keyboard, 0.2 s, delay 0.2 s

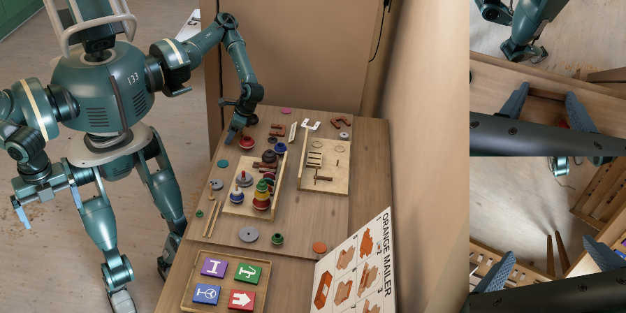R -450 827 775, 0 100 0, 85 0 53, 110. L -40 1059 1359, -40 91 7, 17 0 99, 59. Base. Camera 1088, -1 65 76, 100 2 0

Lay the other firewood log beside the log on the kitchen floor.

L> d15 r28 s13 q5 x5
